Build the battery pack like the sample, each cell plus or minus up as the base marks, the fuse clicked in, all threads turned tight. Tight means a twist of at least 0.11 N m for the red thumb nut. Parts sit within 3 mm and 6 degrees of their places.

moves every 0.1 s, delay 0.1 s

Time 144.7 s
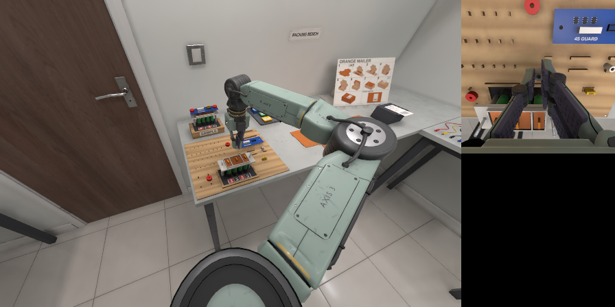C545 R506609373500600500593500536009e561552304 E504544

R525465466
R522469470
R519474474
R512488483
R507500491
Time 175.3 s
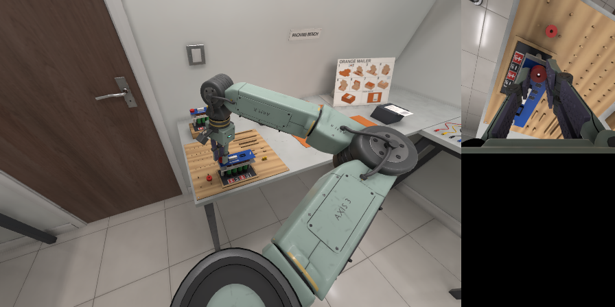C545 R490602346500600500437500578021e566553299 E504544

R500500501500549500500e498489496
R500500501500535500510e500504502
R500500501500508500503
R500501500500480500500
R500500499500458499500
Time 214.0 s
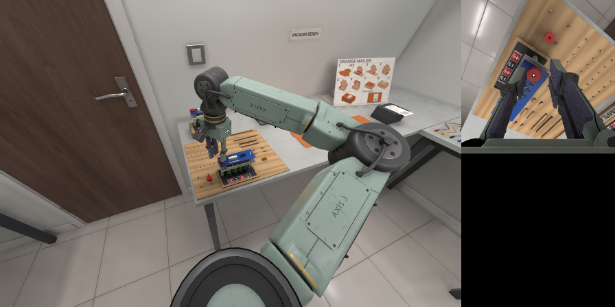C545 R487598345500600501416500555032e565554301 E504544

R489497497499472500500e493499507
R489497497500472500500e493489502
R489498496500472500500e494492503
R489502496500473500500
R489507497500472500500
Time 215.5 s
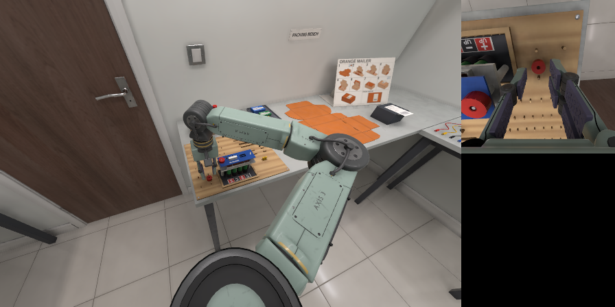C545 R477618341500600500404500472032e560566309 E504544

R500500500
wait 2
R500504499
R499510499
R499512499
R500510500
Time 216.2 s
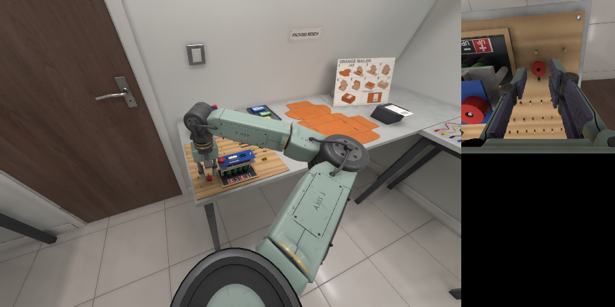C545 R477620341500600500404500472032e561567309 E504544

R500507500
R500505500
hold
hold
R500500500500500500481
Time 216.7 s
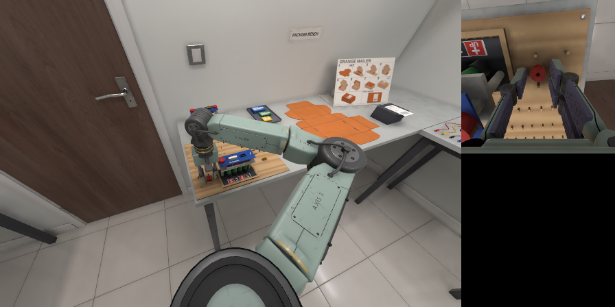C545 R477624341500600500404500472032e561569309 E504544

hold
hold
hold
hold
hold
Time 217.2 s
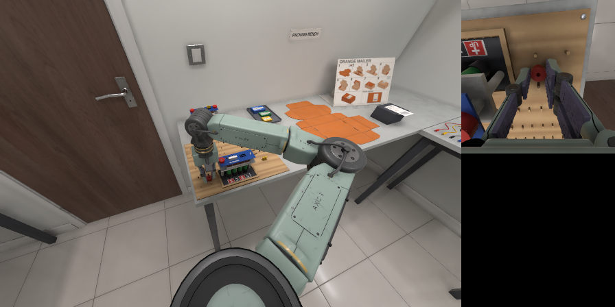C545 R477624341500600500404500472021e561569309 E504544

R500499500
R500493500
R500485500
R500473500
R500463500
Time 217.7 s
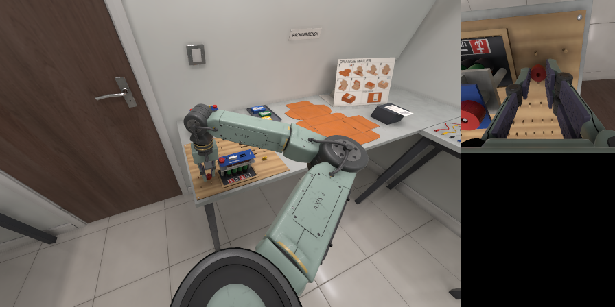C545 R477618341500600500404500472021e560566309 E504544

R502457500
R504456501
R513460506500502500500e503468486
R525465511500505500500e509469479
R537479515500507500500e515486478
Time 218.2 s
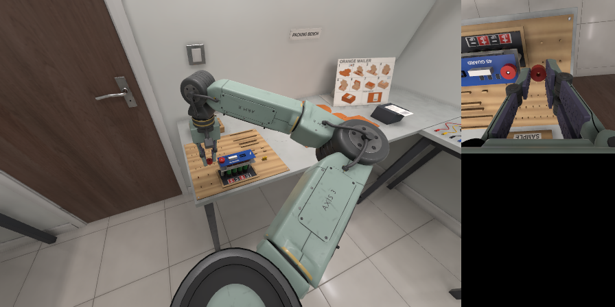C545 R482596344500600500403500476021e562552304 E504544

R545492519500508500500e519500479
R550500522500509500500
R549503521500509499500
R547504520500509499500
R543504518500508499500
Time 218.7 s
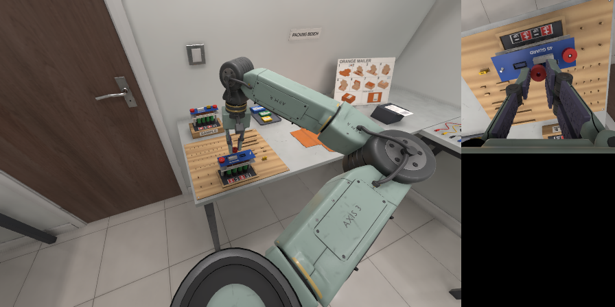C545 R505594353500600500401500490021e569553295 E504544

R533503514500506500500
R522502509501504500500
R511501505
R505500503500501499500
R502500501
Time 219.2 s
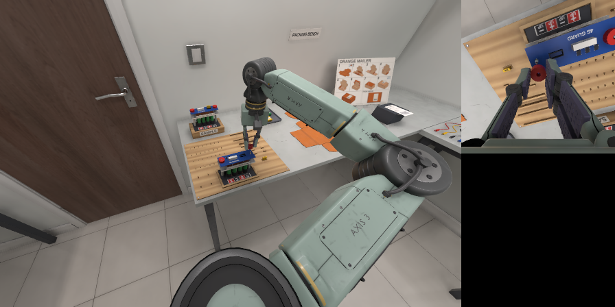C545 R518595359500600500400500498021e573556291 E504544

R501500500
hold
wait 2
R500501499
R500502499
R500503498
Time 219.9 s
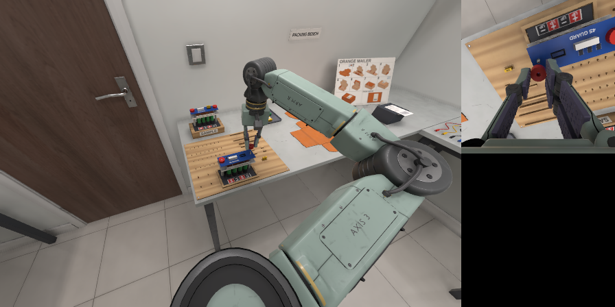C545 R518596359500600500400500498021e573556291 E504544

R500504497
R500505497
R500505497
R500505497
R500504497
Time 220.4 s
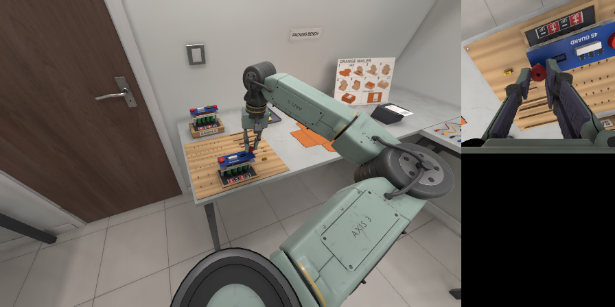C545 R518598357500600500400500498021e574557290 E504544

R500504498
R500505500
R499506500
R499506500
R500499500
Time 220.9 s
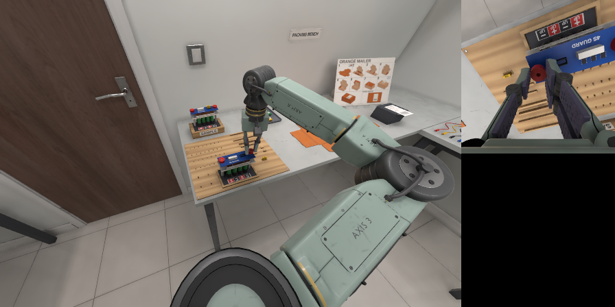C545 R518600357500600500400500498021e575558289 E504544

hold
hold
hold
hold
hold
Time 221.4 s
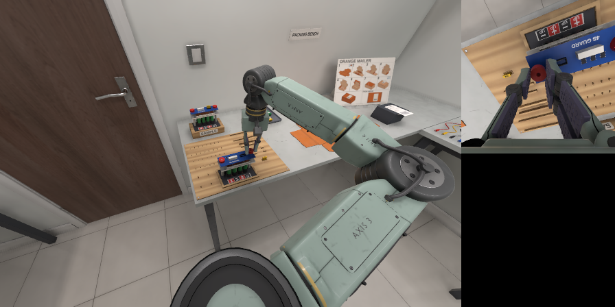C545 R518599357500600500400500498021e575558289 E504544

hold
R499498500e500495498
R499496500e499490497
R500496500e499489496
Re499490496
hold
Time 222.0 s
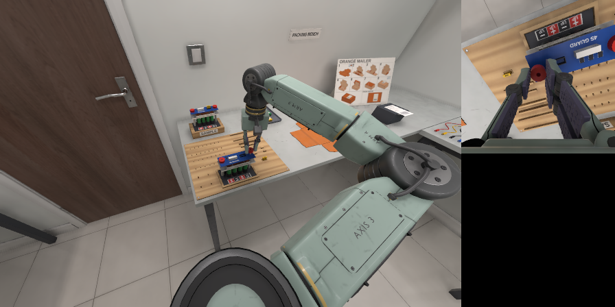C545 R518598357500600500400500498021e575555289 E504544

hold
hold
R501501500
R501503501
R500505501
R500505500
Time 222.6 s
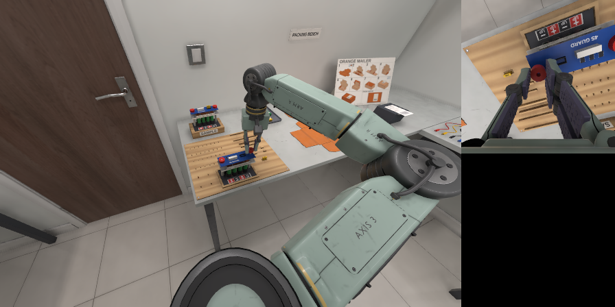C545 R518599357500600500400500498021e574553288 E504544

R500505500
R500506500
R500505500
R500503500501500501500
hold
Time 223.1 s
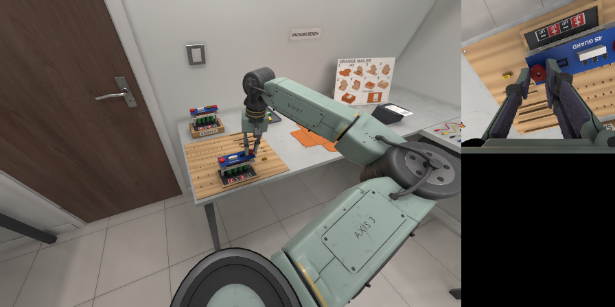C545 R518601357500600500400500498021e575555288 E504544

R500500500500500500500
hold
hold
hold
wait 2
R500501501500502500504
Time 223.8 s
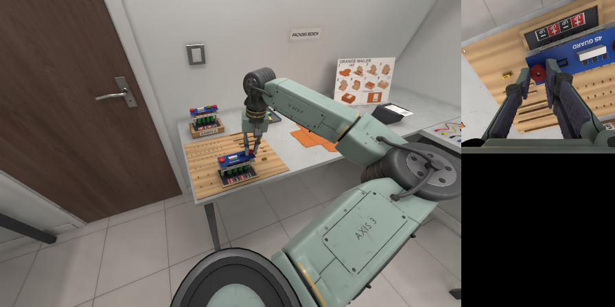C545 R518601357500600500400500498021e575555288 E504544

R500501501500514500500
R500500500500527500500
R500501500500541500500
R500501500500551500500
R500501500500555500500
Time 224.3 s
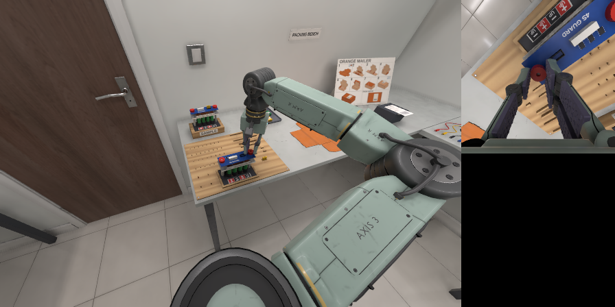C545 R518601357500600500410500543021e575552287 E504544

R500501500500555500500
R500501500500556500500e499496499
R500501500500555500500
R500501500500555500500e501503500
R500501500500556500500e501501499
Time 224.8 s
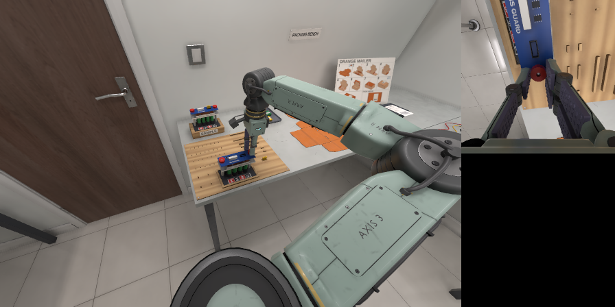C545 R518601357500600500500500600021e573547285 E504544

R500501500500556500500e502506501
R500501500500556500500
R500501500500555500500e499496499
R500501499500555500500e501502500
R500501499500557500500e501503501
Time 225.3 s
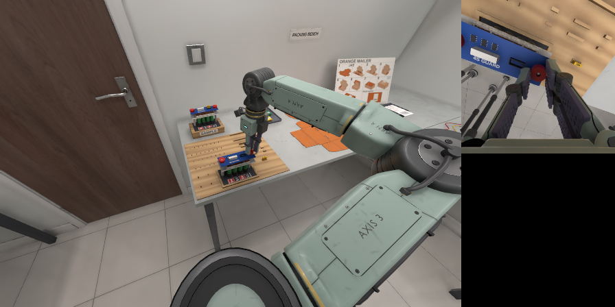C545 R518601357500600500579500561021e573546285 E504544

R500501500500557500500e501505502
R499501500500557500500
R499501500500556500500e499498500
R499501500500556500500e500501501
R500501500500555500500e500500500
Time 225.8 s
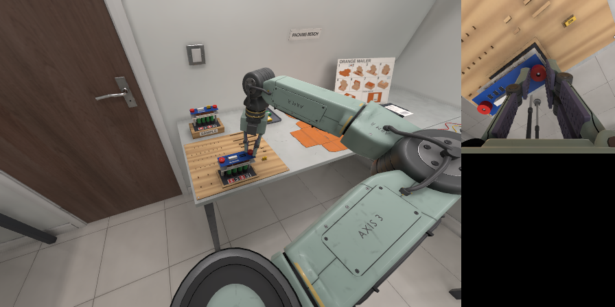C545 R518601357500600500589500454021e573547286 E504544

R499501500500555500500e500502501
R499501500500555500500
R499501501500546500500e500501501
R500501501500533500510e502508503
R500501501500505500504
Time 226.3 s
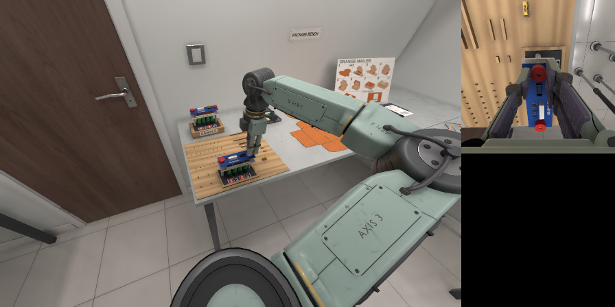C545 R518601357500600500523500403021e573547286 E504544

R499501500500479500500
R499500500500458500500
R500500500500446500500
R500501500500442500500e504521506
R500500500500441500500
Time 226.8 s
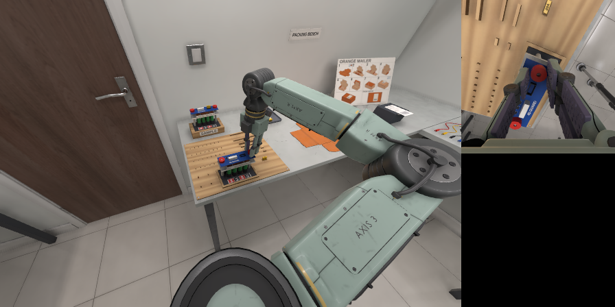C545 R518601357500600500575500434025e574552287 E504544

R500501499500439500500e501503500
R501500499500440500500
R501500500500441500500e501503500
R500501501500440500500e500498499
R500501500500440500500
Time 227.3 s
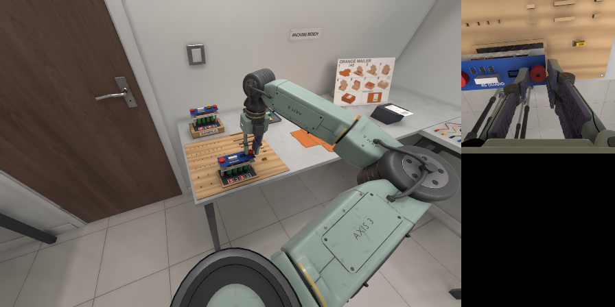C545 R518602357500600500588500548025e575557288 E504544

R500500499500441499500e500500500
R500500500500441500500e500497499
R500500500500440500500
R501500500500441500500e500500500
R500501500500439500500e500499499
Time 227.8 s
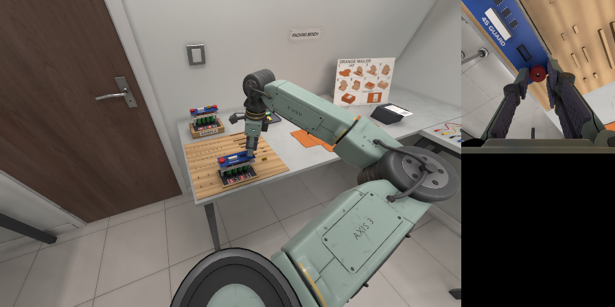C545 R518602357500600500498500600025e575557288 E504544

R500500500500441500500
R500500500500441500500e500498499
R500501501500441500500
R500500500500440500500e500502501
R500501500500441500500e499498500
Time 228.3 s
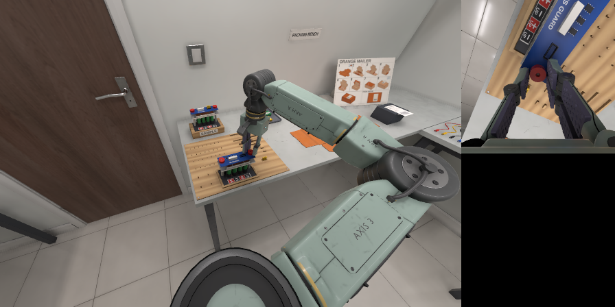C545 R518602357499600500410499544025e575558289 E504544

R500501500500442499500
R500500500500451500500
R500500500500465500492
R500500500500493500500
R500500500500520500500
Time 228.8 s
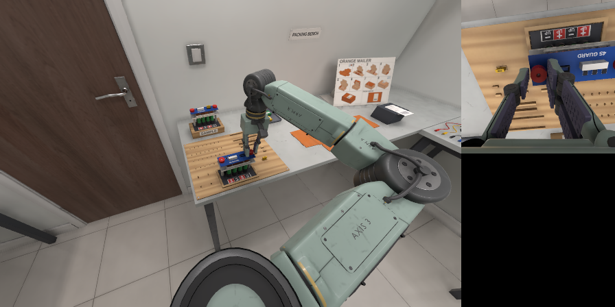C545 R518602357500600500403500474024e575560289 E504544

R500500500500542500500
R500500500500554500500e498481494
R500500500500560500493
R500500500500560500504
R500500500500559500500
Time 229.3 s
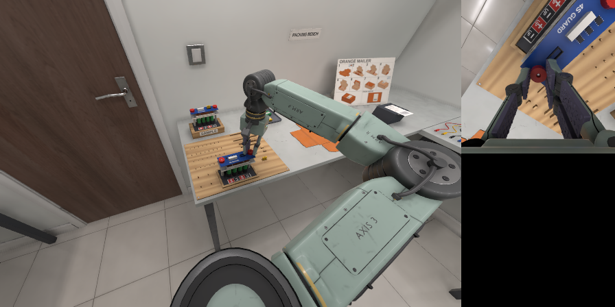C545 R518602357500600500424500565021e575552287 E504544

R500500500500560500500
R500500500500559500500e498492498
R500500500500560500500e499497500
R500500500500561500500e500503502
R500500501500561500500e499501502
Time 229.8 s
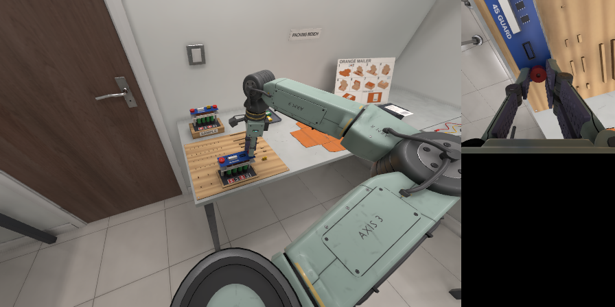C545 R518602357500600500522500597021e574548285 E504544

R500500501500560500500e499500501
R500500500500559500500e499500501
R500500500500560500500e499496499
R500500500500561500500e500500501
R500500501500560500500e500500501
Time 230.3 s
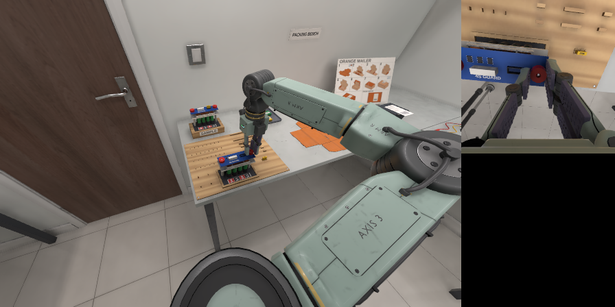C545 R518602357500600500594500535021e573547285 E504544

R500500501500559500500e501504501
R500500500500559500500
R500500500500559500500e500502501
R500500500500561500500e500500500
R500500500500558500500e500501501
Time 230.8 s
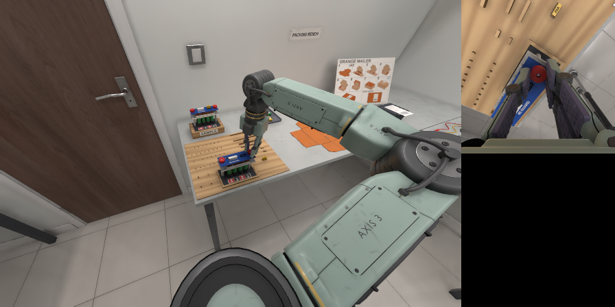C545 R518602357500600500574500433021e573547286 E504544

R500500500500550500500e501503501
R500500500500538500500
R500500500500522500500
hold
hold
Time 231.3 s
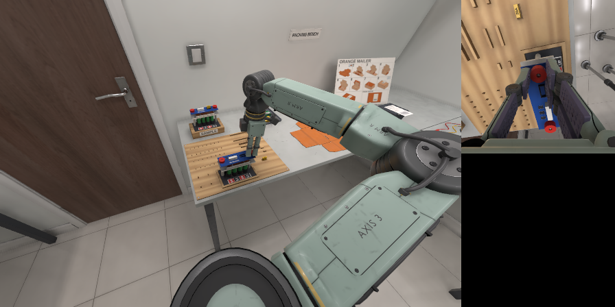C545 R518603357500600500515500401021e573547286 E504544

hold
R500500500500486500510
R500500500500470500503
R500500500500455500500
R500499500500446500500e503518506
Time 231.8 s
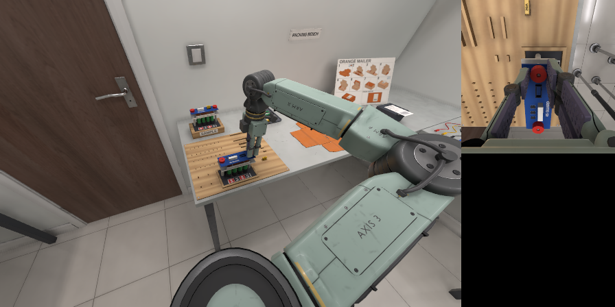C545 R518603357500600500543500410025e574549286 E504544

R500500500500442500500
R500500500500440500500
R500500499500440500500
R500500500500440500500e500502501
R500500500500440500500
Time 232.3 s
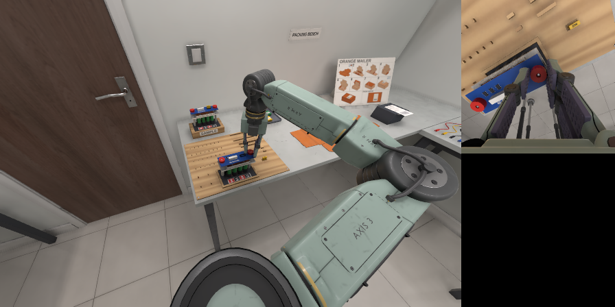C545 R518602357500600500600500495025e575557289 E504544

R500500500500441500500e500497499
R500500500500440500500e500496498
R500500500500439500500
R500500500500441500500e501501499
R500500500500440500500e500498499
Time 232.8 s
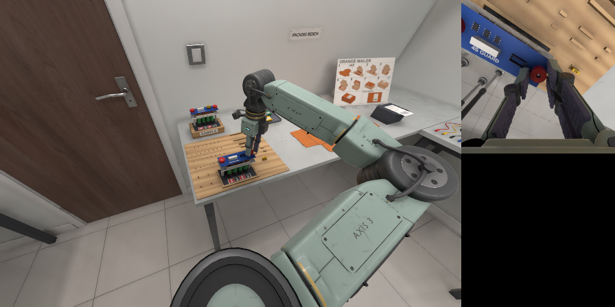C545 R518602357500600500540500592025e575557289 E504544

R500499499500441500500
R500500500500441500500e500498499
R501501500500440500500
R501500500500441500500e500497499
R500500500500441500500e499495499
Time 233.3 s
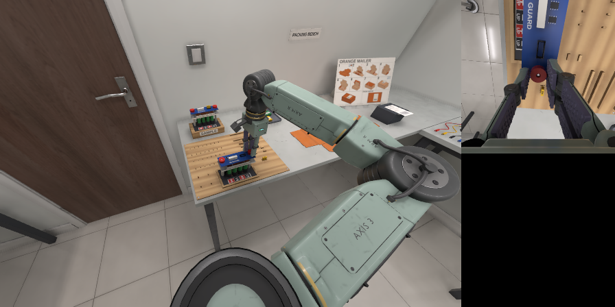C545 R518602356500600500446500584025e575557289 E504544

R500499500500441500500
R500499500500441500500e500502501
R500500501500441500500e500499500
R500500500500450500500
R500500500500464500493
